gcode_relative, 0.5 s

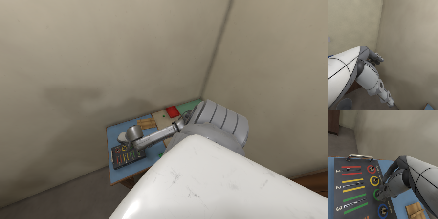R 503 -209 77, -1 -1 -100, 97 22 -1, 1, tips 18 39 122, 19 64 123, 7 48 68, -11 47 60. L 281 419 756, 50 -55 -67, -80 -60 -11, 104, tips 9 10 133, 25 -112 135, 7 -113 135, -11 -113 131. Base. Head -58 47. Camera 95 -65 822, 36 -57 -74, -84 -54 0

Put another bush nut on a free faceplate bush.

T1 G91 G1 X11.1 Y14.4 Z-5.8 A0.2 B0.0 C2.6 S0.1
T2 G91 G1 X-0.5 Y0.0 Z0.1
